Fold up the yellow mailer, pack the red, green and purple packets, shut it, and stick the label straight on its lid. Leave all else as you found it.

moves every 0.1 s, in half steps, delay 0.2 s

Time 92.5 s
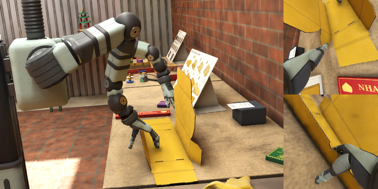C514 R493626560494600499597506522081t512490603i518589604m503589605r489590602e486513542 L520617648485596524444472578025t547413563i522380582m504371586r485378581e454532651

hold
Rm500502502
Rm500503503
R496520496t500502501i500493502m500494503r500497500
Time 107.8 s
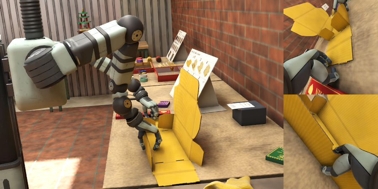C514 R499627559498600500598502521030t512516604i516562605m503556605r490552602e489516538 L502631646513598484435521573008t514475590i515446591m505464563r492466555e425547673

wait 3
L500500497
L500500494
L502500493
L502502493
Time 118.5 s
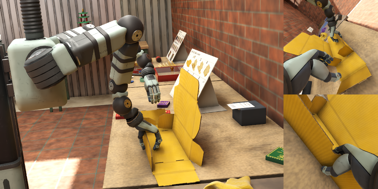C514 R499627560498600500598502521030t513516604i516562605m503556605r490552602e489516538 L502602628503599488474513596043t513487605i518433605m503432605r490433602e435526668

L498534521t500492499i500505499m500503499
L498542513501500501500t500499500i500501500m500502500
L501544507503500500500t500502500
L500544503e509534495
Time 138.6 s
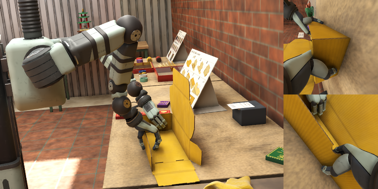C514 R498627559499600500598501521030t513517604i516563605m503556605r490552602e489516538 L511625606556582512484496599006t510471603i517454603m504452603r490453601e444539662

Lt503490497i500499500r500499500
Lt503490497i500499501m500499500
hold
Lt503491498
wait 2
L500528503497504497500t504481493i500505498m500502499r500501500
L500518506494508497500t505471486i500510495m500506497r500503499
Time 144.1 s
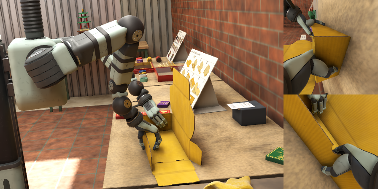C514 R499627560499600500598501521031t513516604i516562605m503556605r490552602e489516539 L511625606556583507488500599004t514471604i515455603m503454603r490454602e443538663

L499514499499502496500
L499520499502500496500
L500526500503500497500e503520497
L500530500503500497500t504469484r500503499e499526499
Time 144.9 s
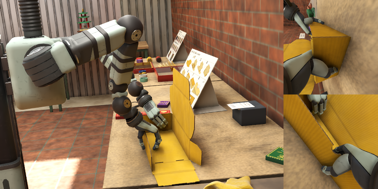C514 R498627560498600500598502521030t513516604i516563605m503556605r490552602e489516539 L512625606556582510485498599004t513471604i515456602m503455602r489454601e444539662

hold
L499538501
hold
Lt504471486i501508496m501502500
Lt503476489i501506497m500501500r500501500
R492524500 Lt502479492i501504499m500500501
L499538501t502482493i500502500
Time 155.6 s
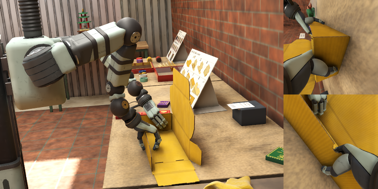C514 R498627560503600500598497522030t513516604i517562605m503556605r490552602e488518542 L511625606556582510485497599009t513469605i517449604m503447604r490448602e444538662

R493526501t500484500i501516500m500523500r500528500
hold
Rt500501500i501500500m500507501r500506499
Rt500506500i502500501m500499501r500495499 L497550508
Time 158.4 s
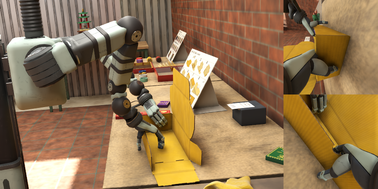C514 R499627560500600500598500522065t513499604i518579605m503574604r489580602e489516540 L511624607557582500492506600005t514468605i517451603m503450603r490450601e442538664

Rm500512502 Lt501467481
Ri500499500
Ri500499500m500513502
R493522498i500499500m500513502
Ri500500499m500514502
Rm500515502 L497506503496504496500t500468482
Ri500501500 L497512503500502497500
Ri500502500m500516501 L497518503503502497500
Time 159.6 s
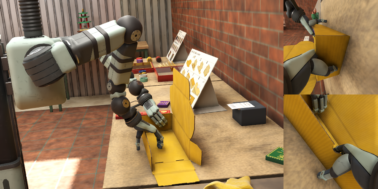C514 R498627560499600499598501522066t513499604i517578605m503578605r489580602e489516540 L511624607557582502491504599004t514467604i517451603m503450603r490449602e442539664

R500522500 L499542501509498498500t505470483
L499544501507500499500
Rm501514500 L499546501506500500500
R503524500m501513500
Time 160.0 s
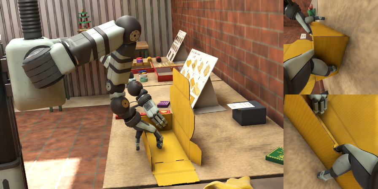C514 R497627560500600499598500522067t513499604i517579605m503580605r489580602e488516540 L511625607557582509486499599004t512466604i517450603m503449603r489449602e443538663

hold
hold
R499512496499498511500t500497500i500503500m502515500r500503500 Lt505471484i500508497
R495500491499494511500t500494500i500505501m502519499r500507500 Lt504474486i500507497m500502499
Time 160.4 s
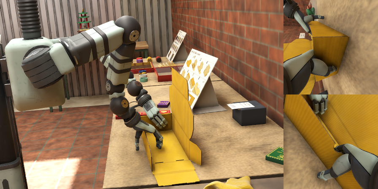C514 R497627560500600499598500521068t513499604i517579605m503581605r489580602e488516540 L511625607556582511485497599004t512466604i517450603m503449603r489449602e444538662

R496490490498494510500t500491499i500507500m502522497r500509500 Lt504475488i500506498m500501500
R498476491500494508500i500507499m500509498r500507500 Lt504477488i500505498r500501500
R499450496500490506500m499493501 L497542503503502497500t504477490i500504499
R503432497498484507500m499488501 Lt504478490
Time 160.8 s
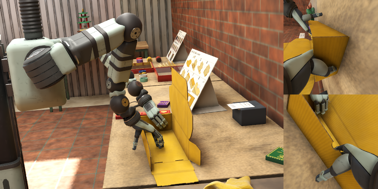C514 R495625558496600498597505525081t512492604i517586605m505602604r489588602e489514538 L511625607556582510485497599004t511466604i517450603m503449603r490449602e444538662

R506438497497476508500m499491501 Lt504479490i500504499m500501500
R508452500497470511500 Lt504479491
R513466499498466510500m500498500
R519476497498464507500m500499500 Li500503499r500501500
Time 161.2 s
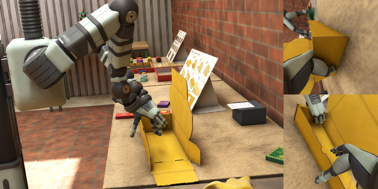C514 R495612557491600495592510538081t512490603i517587605m504591605r489590602e487500527 L511625607556582511485497599005t511467604i517450603m503449603r489449602e444538662

R524484494500464503500 L497530503497506497500
R529492493503464500500 L497518506493508495500t504479491
R530496494503464497500 L498510504t504480491r500500499
R527498491504464496500 L497504500499504496500m501501500
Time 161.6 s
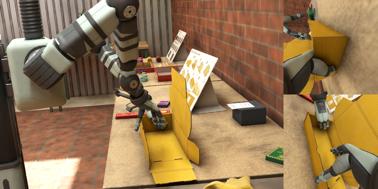C514 R499607557489599492578513561081t512490603i517588605m503590605r489590602e488496511 L511625607556583508487499599005t511466604i517449603m503449603r489449602e443538662

R526498490504464496500 L497502500r500502499
R526498490504464496500 L494504505t503482492i500506498m500503499
R526498490504464496500 L486504523r501503499
R525498491504468496500 L478504544499498499500t502483492
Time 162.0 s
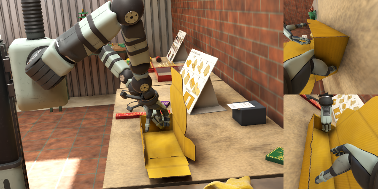C514 R506606555494600492559510580081t512490603i517588605m503590605r489590602e489498498 L512625607557582506489500599005t512465603i517448604m504447604r489447602e442538663

R514498495503480497500 L475504555499496499500
L473504557
L475504555500498497500
L476504554500496497500e462504524
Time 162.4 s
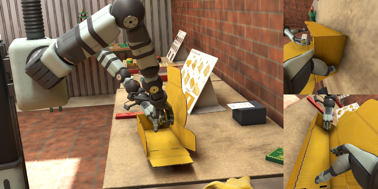C514 R511606554497600494542507590081t512490603i517588605m503590605r489590602e490501491 L508625616557582507487501599005t512464603i518447604m503447604r490448602e437537667

L476504554e461506522
L476506551500498500500i500509497m500504498e465506518
L484510533
L492516512
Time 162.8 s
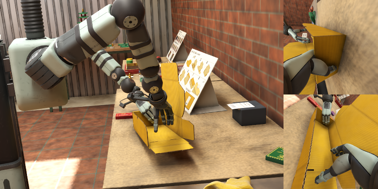C514 R510606554497600494542507590081t512490603i517588605m503590605r489590602e490501491 L503625627557582508485501599005t513464603i518447604m503447604r490449601e429537672

L496518504
hold
L494516505
hold
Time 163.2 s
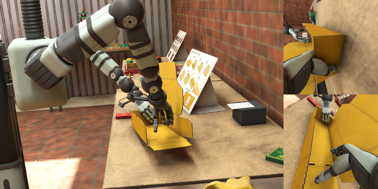C514 R510606554497600494542507590081t512490603i517588605m503590605r489590602e490501491 L502625629557582508484501599005t513464603i518447604m503448603r490449601e426537674

Lt501483493m501503499r500500501
hold
R501502501
R503502503 Lr500502499
R503502503
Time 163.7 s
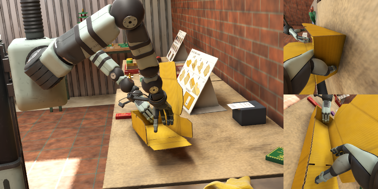C514 R510606554497600494542507590081t512490603i517588605m503590605r489590602e490501491 L502625629557582508484501599005t513464604i518447604m504448604r490448602e426537674

hold
hold
hold
L496516504508500500500
L496516501515500502500
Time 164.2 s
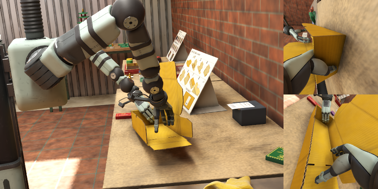C514 R511606554497600494542507590081t512490603i517588605m503590605r489590602e490502492 L502625629557582508484501599005t513464604i518447604m504448604r490449602e426537674

L497516500517500504500
L496516501517500504500
L496516501515500502500
L496516504514500501500
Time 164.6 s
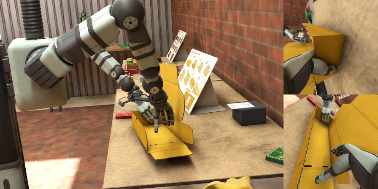C514 R511606554497600494542507590081t512490603i517588605m503590605r489590602e490502492 L502625629556582514484493599005t513464604i518447604m504448604r490449602e428535672

L496516504511500501500
L496516504508500500500t500483492r500501500
hold
hold
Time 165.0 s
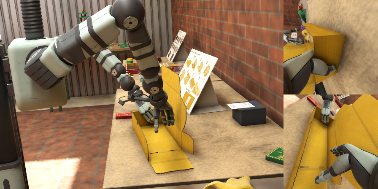C514 R511606554497600494542507590081t512490603i517588605m503590605r489590602e490502492 L502625628555581522484484597005t513464604i518447604m504448604r490449602e431532671

R502514463497498500500e500514470 L496512504t500487494i499507498
R504530424496498501500 L496510504t500496499i500502500m500501500r500501500
R508536407496498501500 L496508501t500501500i501500500m500499500r500499500
R513534410496496501500 L497506500503500500500i501499500
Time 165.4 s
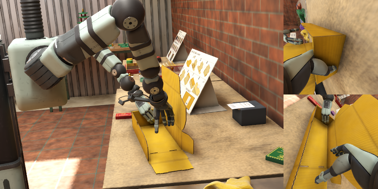C514 R511607551497600493542508590081t512490603i517588605m503590605r489590602e490503489 L502625628555581523484483597005t512464604i517447604m504448603r490449602e431532671

R528530418491494502500 L497502500m500499500r500498500
R543524426488494505500 L497496500t500500499i500499500m500498500r500498500
R564514440487494504500 L497488500t500502500i500497500m500497500r500497500
R579506453484492503500 L497472500t500509500i500492501m500493501r500494500
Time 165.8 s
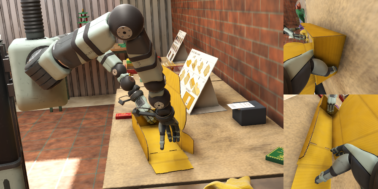C514 R515615532496599489539512591081t512490603i517588605m503590605r489590602e489507478 L502625628554581524484482597009t512467604i518446604m504447604r490448602e432532670

R584502459483490505500 L497440500500500500500t500518500i499487501m500489501r500491500
R578500467486492505500 L497418497498500504500t500518500i499486501m500487501r500490500
R549498480491494502500 L500422482492496512500t500516500i500487500m500487501r500489500e493458495
L502442469486494523500t500512500i500488500m500488500r500488500
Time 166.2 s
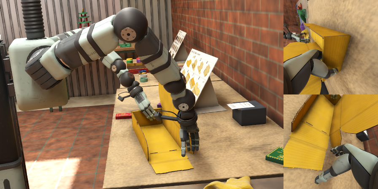C514 R532617520493597477533524591081t512490603i517588605m503590605r489590602e492510483 L502618628554581524484482597025t512476604i518437605m504439604r490441602e429527671

R499498499499500499500 L502466460483492529500t501512500i500489500m500488500r500488500
L505482458481492530500t501511500i500490500m500488500r500488500
L505492458480492532500t500511500i500493500m500489500r500490500
L503496459480492532500t500511500i500494499m500491500r500489500
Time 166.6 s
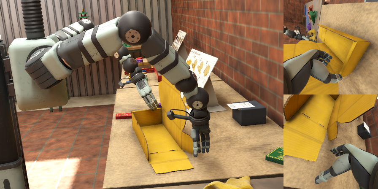C514 R538617517493596473530528591081t512490603i517588605m503590605r489590602e493511486 L502606623543588519483487598056t512492604i518422605m504425605r490429602e431519669

L502500460481492530500t500510499r500493500
L502506460481492530500r500494500
L502530466483492526500
L503558473488494519500
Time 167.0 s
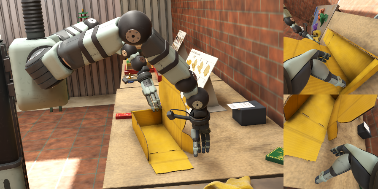C514 R539617517493596473530528591081t512490603i517588605m503590605r489590602e493511486 L503605614520598507479497598081t512507604i518412605m504412605r490414602e438520664

L501580486494498511500
L499588496e525562486
L497568500e515552492
R497498500 L497540503
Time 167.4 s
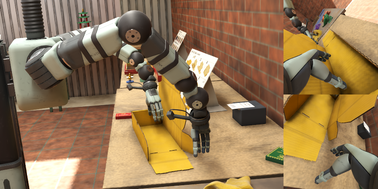C514 R538617517493596473530528591081t512490603i517588605m503590605r489590602e493511486 L503614606502600497474504596081t513510603i518411604m504410605r490410602e446528659

L497528503
L497528500
L499528499
L496536501
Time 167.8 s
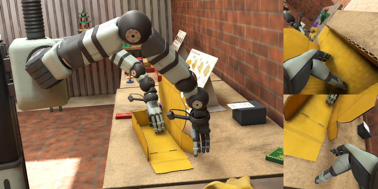C514 R538617517493596473530528591081t512490603i517588605m503590605r489590602e493511486 L503628607502600497474504596081t513511603i518411604m504410605r490410602e448536658

L494538505t499496502m499498501
Lt499494502m498496501
Lt499493503
Lt499492503m498495502
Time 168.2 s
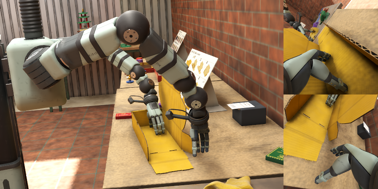C514 R538617517493596473530528591081t512490603i517588605m503590605r489590602e494512486 L503629606504600496474505596081t513515601i518411604m504413604r490410602e449538657

Lt499491503
Lt499490503m497494502
R504500502 Lt498489503
R506502500 Lm497494501
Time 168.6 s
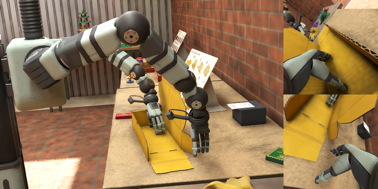C514 R538617517493596473530528591081t512490603i517588605m503590605r489590602e494512486 L504629606504600496474505596081t513515602i518411604m505413605r490410602e449538657

R506502500 Lt498488504m496494501
Lm496493501
Lt498487504
Lm496493500
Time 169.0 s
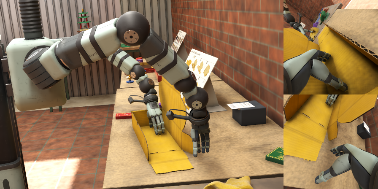C514 R538617517493596473530528591081t512490603i517588605m503590605r489590602e494512486 L503628606504600496474505596081t513514602i518411604m505412605r490410602e449538657

L496538501t498487504
L496534501m496494500
hold
L496532501m496495500
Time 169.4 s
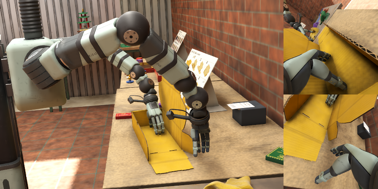C514 R538617517493596473530528591081t512490603i517588605m503590605r489590602e494512487 L503628606504600496474505596081t513512603i518411604m504410605r490410602e449538657

Lt498486504
Lm497498500
hold
Rt504502501i501504499 Lm497499500
Rt528520501i502510496m500506499r500503499 Lt498486503m497500500
Rt548545491i503522487m500516496r499510496 Lt497485504m498500501
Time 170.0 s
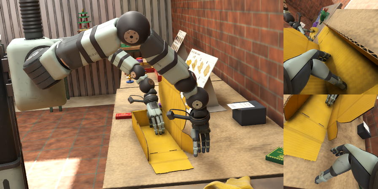C514 R539617517493596473530528591081t512490603i517588605m503590605r489590602e494512486 L503629606503600496474504596081t513512603i518411604m503407605r490410602e449537657

Rt544567474i504526482m500527491r498517492 Lm498501501
Rt513574461i503521482m500526487r497521488 Lt498484503
Rt488555468m500521486r497521484 Lt498483503m498502501
Rm500511490
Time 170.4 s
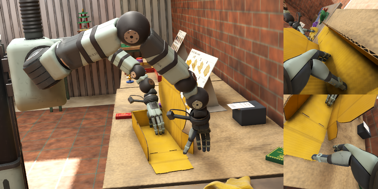C514 R539617517493596473530528591071t553518601i520603597m503601603r489597600e494512486 L503629606503600497474504597081t513513603i518411604m503408605r490410602e449537657

Rt487511495m500506494r499507493 Lm499503502
Rt493504498i501503496 Lt497481504m499503502
R500516506r500501499 L494530503m499504502
R498542510 Lt497481504
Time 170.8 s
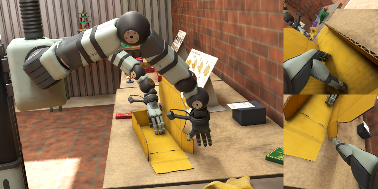C514 R539617517493596473530528591025t551585564i522617585m503627587r485621583e494512486 L503629606503600497474503597081t513513602i518411604m503408604r490410602e449537657

R489548521t499501499 Lt497480504m499505502
R477532537501500501500 Lm499506502
R460514531501498501500
R448504499500494500500e491486481 Lt497479504m499507502
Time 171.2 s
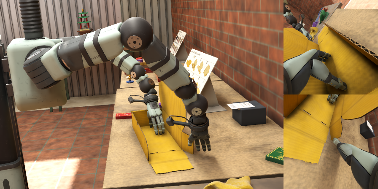C514 R537624519493596473530528591024t547587563i522618585m503629586r485621582e496516488 L503629606503600497474504596081t513513602i518411604m503408605r490410602e449537657

R448498487500484500500i502503496e489484475
R461498495500472500500i503504495 Lt497478504m500507502
R473500509499466501500i502504495 Lt497478505m500508502
R481500520499464501500i502503495 Lt497477505
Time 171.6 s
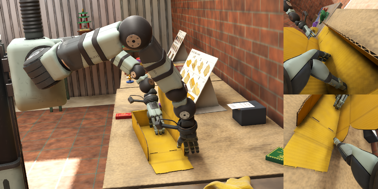C514 R527625521494596473525527593023t546587562i521618585m503629586r485621582e495514486 L503629606503600497474504596081t513513602i518411604m503408605r490410602e449537657

R474500528500474500500i502503495 Lm500509503
R456500535500490500500i502503495
R451500536500508500500i502503494 Lt497478504m500510502
R460500531500522500500i502503495 L494530503500500503500m500511502
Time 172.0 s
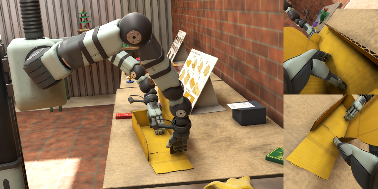C514 R522625524501596472503528596024t546587562i522619584m503629586r485621582e495513490 L503629606503600497474504596081t513511603i518411604m503408605r490410602e449537657

R467500527501530501500i500500499m502501498 Lt498478504
R472500525501534501500 Lm500512502
R475500526500534500500i499500500m502502497
R480500529500534500500i499500499
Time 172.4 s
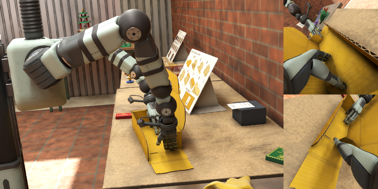C514 R512625531497596473516527595024t546587562i523620583m502627587r485621582e494511491 L503629606503600497474504596081t512512603i518411604m503408605r490410602e449537657

R481500530499534501500m501503498 Lm500513502
R483502532499532501500 Lt498476504
R489502542500526500500i500501499
R500502557500514500500i501504495m501502498e508510539 Lm500514503
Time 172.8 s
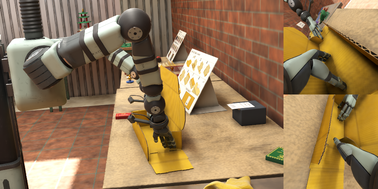C514 R507625537489596474541528587023t546587562i522617586m504628586r485621582e495510494 L503629606503600497474504596081t512512603i518411604m503408605r490410602e449537657

R506502551e507512534
R504502526e502502520
Rm499501498 Lm500515502
Rm499501499r499501498 Lt498476504m500516502
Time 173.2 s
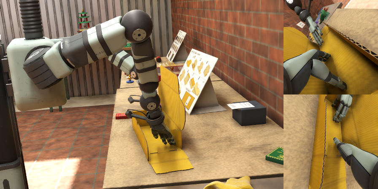C514 R505625546486596476551528581024t546587562i522618585m504630585r485621583e496512502 L504628606503600497474504596081t513512603i518411604m503408605r490410602e449537657

R501500499r499502498
Lt498475504m500516502
Rr499502498 Lm500517502
hold
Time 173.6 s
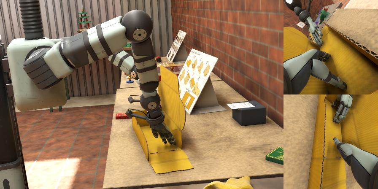C514 R505625548486596476551528581024t546587562i522618584m504630585r486621583e496511503 L504628606503600497474504596081t513512603i518411604m503408605r490410602e449537657

R502500482500496500500r499501499
R504500448500486500500i500502497r499501498 Lm500518502
R508500434501476501500 Lt498474504
R517500447501470501500m500499501
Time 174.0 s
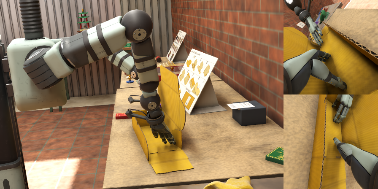C514 R506625546487596475550528582025t546587562i522618584m504631584r485622582e496511502 L504628606503600497474504596081t513512603i518411604m503409605r490410602e449537657

R523500463500466500500r500499500 Lm500518502
R524502473500466500500r501499500
R525502477500466500500m500499500r501499500
R528500477500466500500r500503496 Lt498473504m500518502
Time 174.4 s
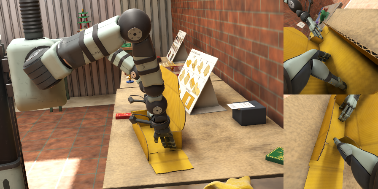C514 R509625534492596474531528591024t546587562i522618584m504629585r485620584e495510492 L504628606503600497474504596081t513512603i518411604m503409605r490410602e449537657

R533500468500470500500
R538502452500476500500m500501500
R532502458500484500500 Lm500518502
R517502480
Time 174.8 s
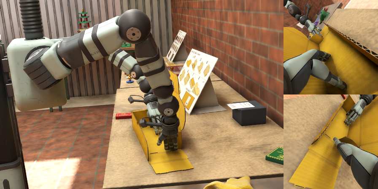C514 R515625528499596472507528596023t546587562i522618584m504628586r486618586e494511490 L504628606503600497474504596081t513511603i518411604m503410605r490410602e449537657

Rm500500499 Lm500518502
Rm500501498
hold
Rm500501498 Lm501518502
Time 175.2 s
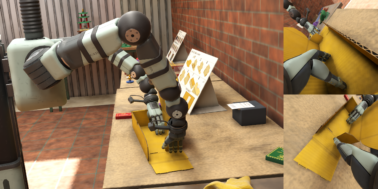C514 R520625522501596473500527596024t546587562i522618584m504629586r486619585e494512488 L504628606503600497474504596081t513511603i518411604m503410605r490410602e449537657

Lt498472504
hold
R499502501 Lt498472503
Rm500502497
Lm500518502
R501500501
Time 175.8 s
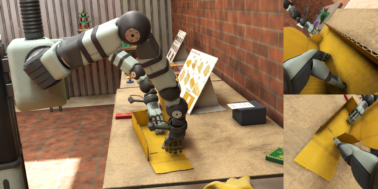C514 R519625523501596473501527596023t546587562i522618584m504627588r486619585e494512488 L504628606503600497474504596081t513511603i518411604m504410605r490410602e449537657

R497500497
R474500475500498500500r500499500
R450502451r500502497
R439502439500496500500i500500499e476488446 Lt498473504
